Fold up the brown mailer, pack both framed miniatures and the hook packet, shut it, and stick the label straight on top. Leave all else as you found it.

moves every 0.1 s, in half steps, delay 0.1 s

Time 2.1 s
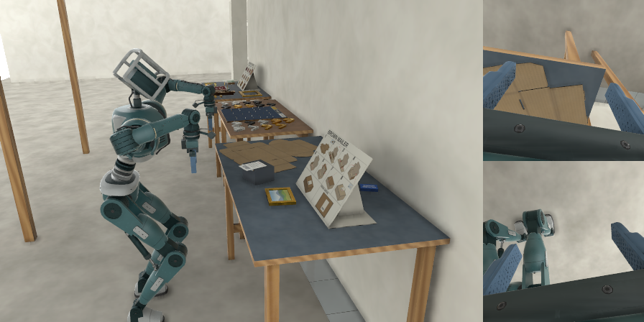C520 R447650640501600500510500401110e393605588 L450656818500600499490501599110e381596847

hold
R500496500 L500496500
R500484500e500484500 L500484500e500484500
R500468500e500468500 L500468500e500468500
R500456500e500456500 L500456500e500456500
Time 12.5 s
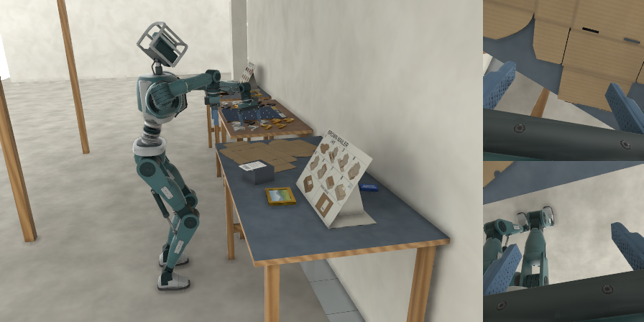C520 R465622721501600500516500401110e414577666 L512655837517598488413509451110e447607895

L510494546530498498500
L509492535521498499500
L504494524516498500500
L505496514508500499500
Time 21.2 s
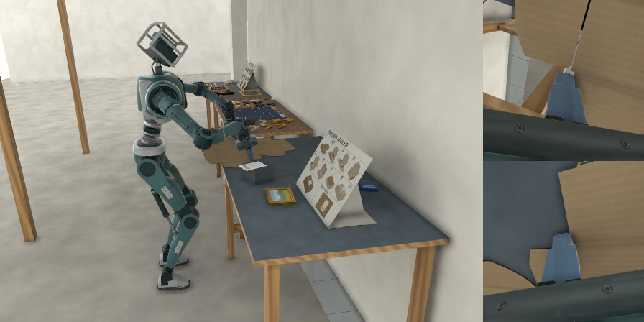C520 R508688759526597504406526480000e451637694 L486688865520598504404521480000e425615915

R460506489498506509500 L485502493500506500500
R471506492499504507500 L489502494
R485506496 L495500496500502500500
R496504499
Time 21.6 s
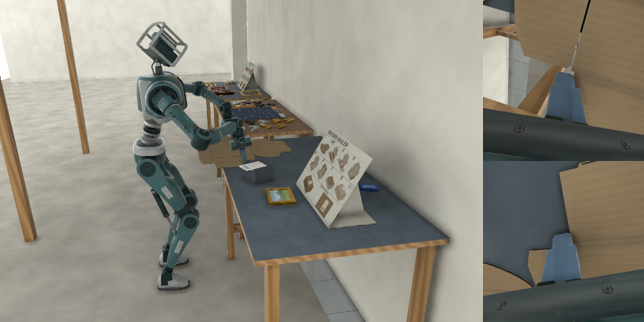C520 R501688757521598503404522484000e449637692 L484688863520598504404521483000e425615916

hold
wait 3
L501500498
hold
L501500498
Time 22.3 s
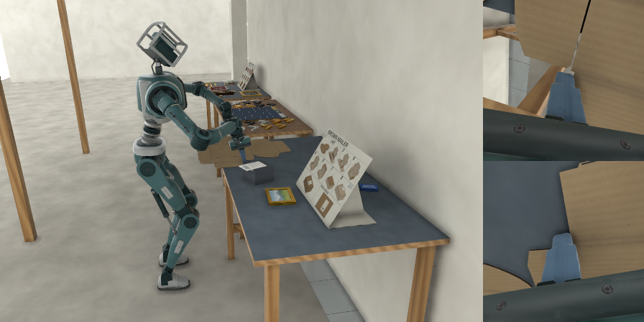C520 R500688757521598503404521484000e449636692 L483688863521598504404521484000e425615916

hold
hold
R508478496 L506472505
R515450491 L513444510
R520430488 L514432511
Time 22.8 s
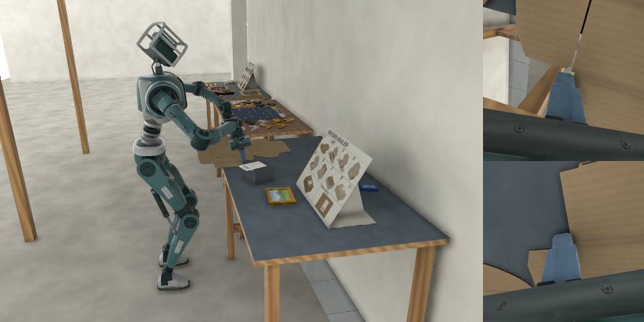C520 R501687757520598503403520484000e449636692 L484686863521598504404521484000e425614916

R516434490500502500500 L513438510
R509458495 L508460506
R504486498 L503486502
hold
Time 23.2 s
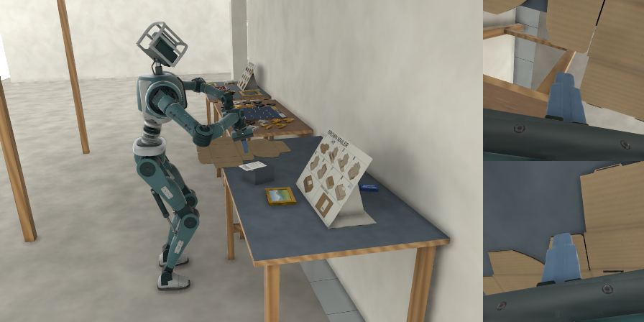C520 R503675755520598503403521485000e452631691 L486673865521598504404521484000e424609917

hold
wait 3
L499502502
hold
hold
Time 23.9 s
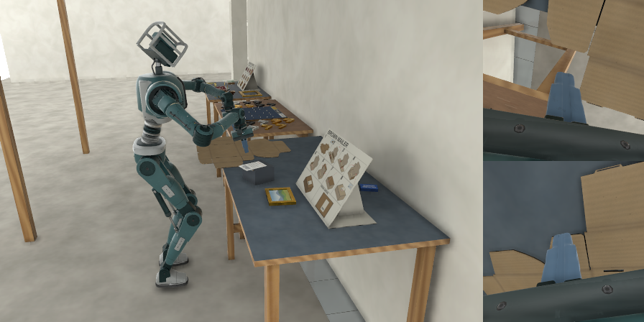C520 R504675755521598503403521485000e452631691 L486674866521598504404521484000e424609917

hold
B496499500
B484496501
B472494501
B467493501
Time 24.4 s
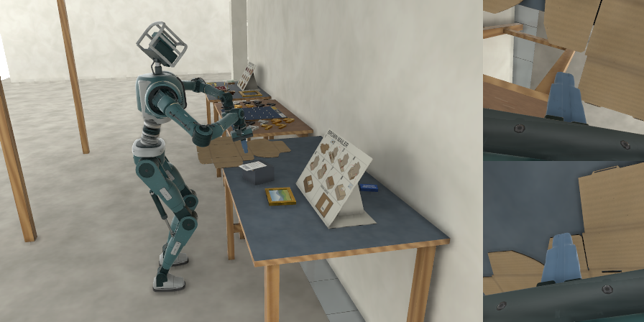C520 R502675754520598503403520485000e450631690 L485674865520598504403521484000e422609916

B474494501
hold
hold
L504504501
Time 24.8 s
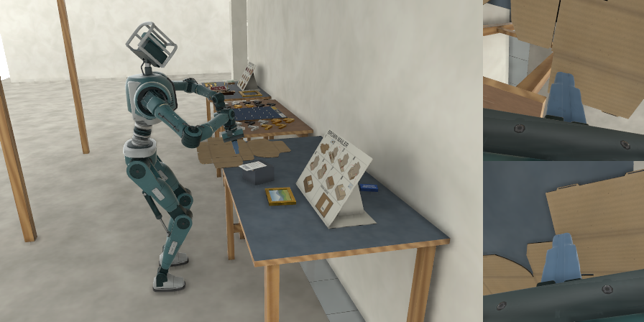C520 R491674750521598503404521484000e440631686 L473673861521598504404521484000e411609912

hold
hold
hold
hold
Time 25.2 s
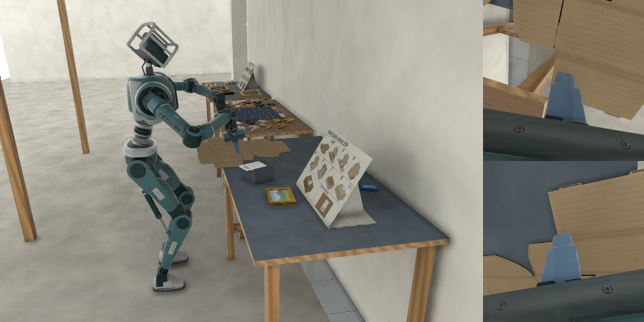C520 R492675751521598503403521484000e441631687 L474674861521598504404521484000e412609913

R488496493520526503540 L503476502500500500540
R474490482542554508540 L508456509497498500540
R453486469551564512540 L517466514482490506540
R438486462552564515535 L526490515467482513540
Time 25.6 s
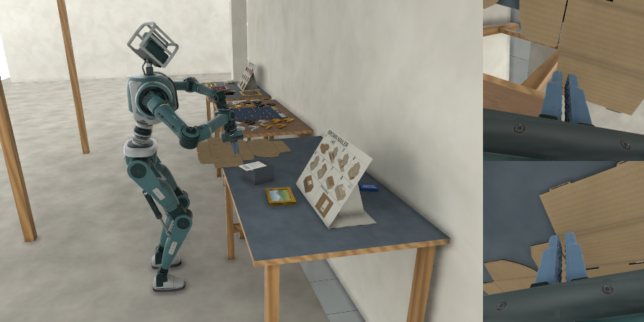C520 R488673748520596517402518513015e431630677 L476668862520598502404520482015e411607914

R426494462553562516500 L529504518458476515540
R417502466553560516500 L530504516456476514540
R414512473552554515500 L527502514460478512539
R418518482550548514500 L525502510466480511500
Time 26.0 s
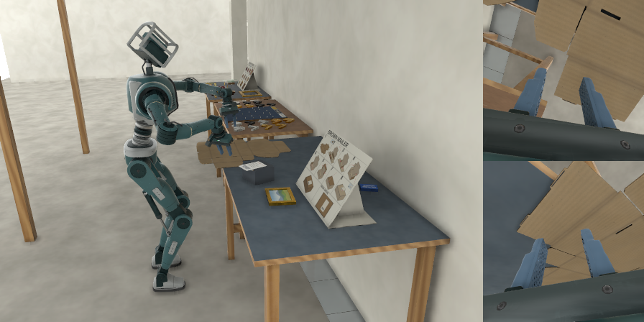C520 R472673741524587543418495557046e408609660 L482668866511596475407501463051e409610914

R436516488541536512500 L521502506471484511500
R462510490528522507500e484440498 L513500503481490505500
R478506496518512504500 L506500499490494503500
R481506498513510503500 L503500500493496502500
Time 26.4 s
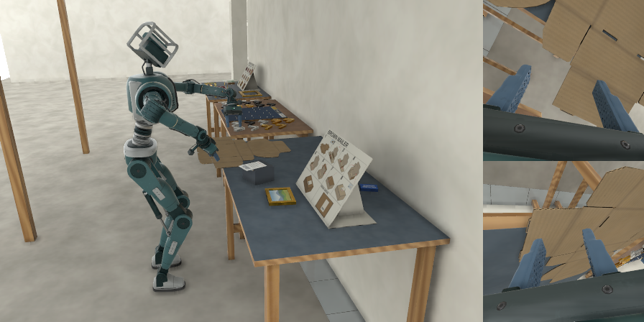C520 R461676738531576558433474570046e404592658 L486668867509591459411489455076e410612913

R481508498512508504500 L504500501493496502500
R483508499512508504500 L506500502493496502500
R482508496510508503500 L506498499492496504500
R481508495510508503500 L504500498492496504500
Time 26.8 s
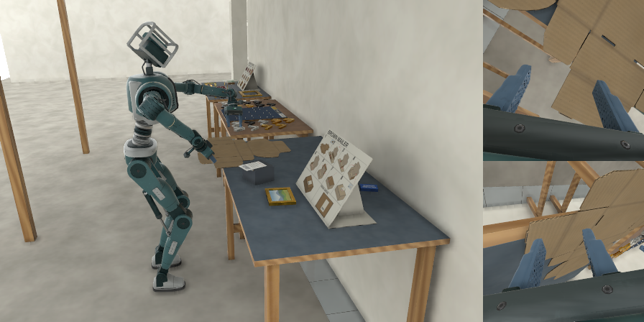C520 R457677738532571562438467571046e403590658 L487668867509589455413485453076e410612913

R482506496510508503500 L504500501492494501500
R482506496512510504500 L504500501492494501500
R482506496512508504500 L504498501493496502500
R482508496513508503500 L506500499492496504500
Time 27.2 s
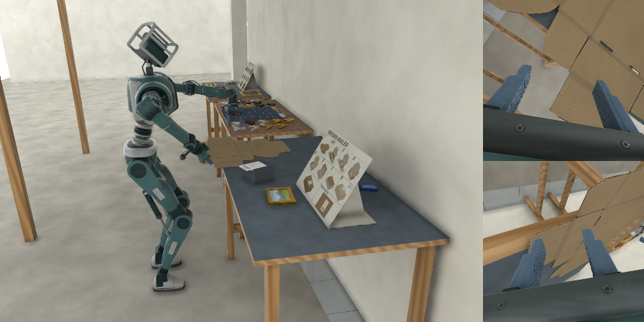C520 R453679737535567565445459572046e398592657 L488668867509586449415480451076e410614913

R480510500515508504500 L506500499492496504500
R479508501513508505500 L506500499490494503500
R480508502513508505500e477518497 L506498499490494503500
R479508501515508507500e476518499 L506498499490494503500e501504498
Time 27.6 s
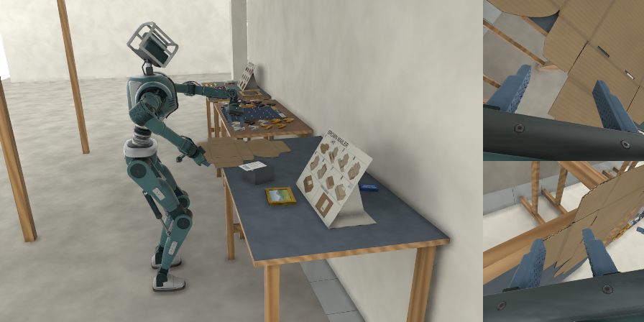C520 R450680737537562569449451571046e392596657 L489668867509583445417475450076e411614912

R482508501516508505500e473520499 L506498499490496503500e501500498
R482508501515508504500e473518502 L506498499492496504500
R480508502513508505500e479514501 L506500499492496504500
R479508504515508507500e490508500 L507500498490494503500
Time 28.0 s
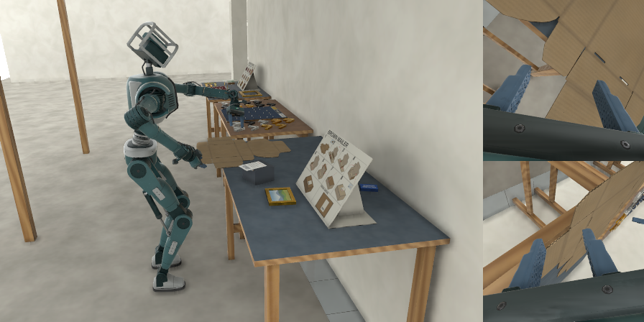C520 R445682737540554574456441567046e386601657 L490667867509579439420469449076e412615911

R476508504518508506500e513500500 L506500499490494503500
R477508507519510508500e534494499 L507498498489494504500
R480510510521510509500e550496501 L507496498486492505500
R480510512523510510500 L507498498486492505500
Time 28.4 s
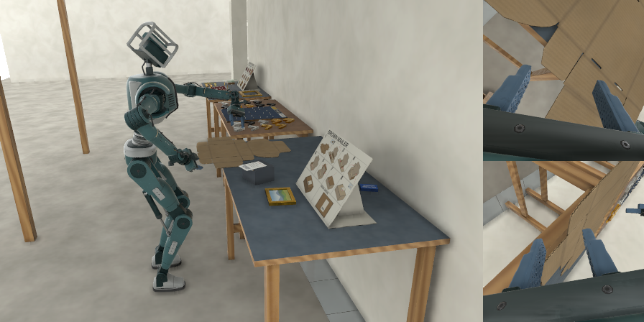C520 R441684738542547578463431562046e389600657 L491667866509575435422464448076e412616911

R480510512523512510500 L508498499486492505500
R477510513523512510500 L510498497486492505500
R477510520524510511500 L510498497484492505500
R476510547539514518500e590558527 L514496495475486509500
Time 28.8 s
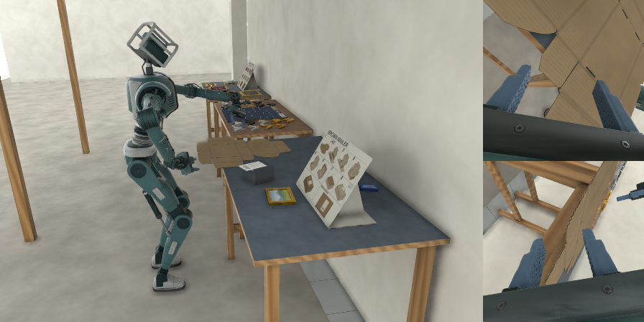C520 R436686741546535582473418551046e405603659 L493666866511567427428455448076e413619909

R476512576556518526500e598602546 L521494493466480511500
R486510599567516532500e576628559 L525492491459478514500
R501506602568512530500e539628561 L526490490458476515500
R507502569545508520500e512584543 L525488491458476515500
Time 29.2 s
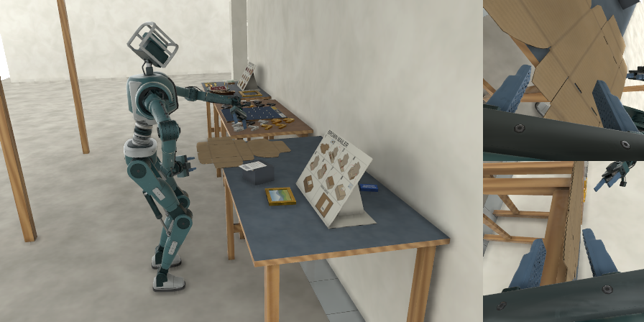C520 R433688758551509586494401514046e420627670 L498665865517548414439436453076e415625906

R502500527518502509500e500532516 L526490493456476514500
L526488493456476514500
L525490494459476514500
R500500500 L517494498473484509500
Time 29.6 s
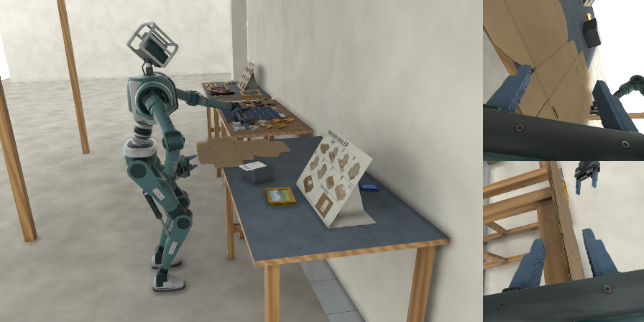C520 R433689764552500585500400500046e420631672 L502663863527525407453419465076e416630902

hold
hold
L500500500
R502500501
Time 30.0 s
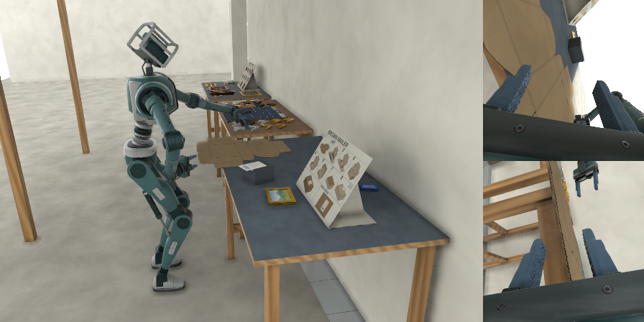C520 R433689764552500586500400500046e420631672 L505662863533514407458413472076e416633901

R514500521
R527500544
R529500548
R523500538
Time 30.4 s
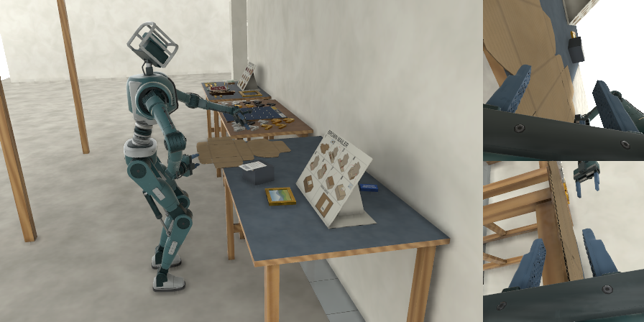C520 R438689771552500586500400500046e423634675 L505662863533515407458414472076e416633901

R519500530
R516500528
R511500519
hold
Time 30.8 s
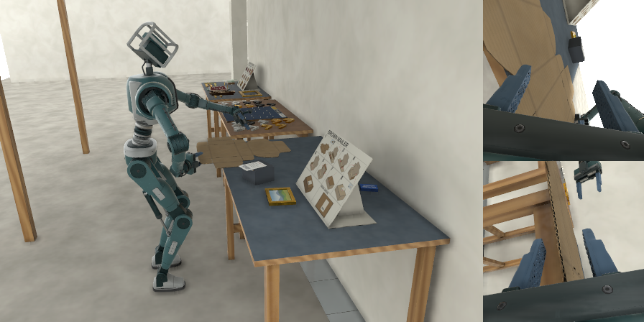C520 R441689777552500586500400500046e425637677 L505662863533515407458414472076e416633901

hold
hold
R500500500500500500460
R500500500500500500460
R500500500500500500460
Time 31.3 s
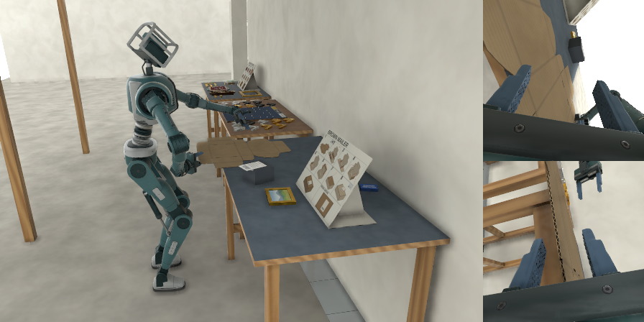C520 R441689777552500586500400500041e425637677 L505662863533515407458414472076e416633901

R500500500500500500464
hold
hold
hold
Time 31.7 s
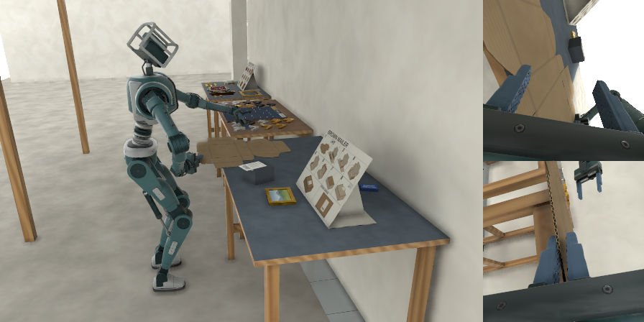C520 R441689777552500586500400500005e425637677 L505662863533515407458414472076e416633901

hold
hold
hold
R500506500
R500514500
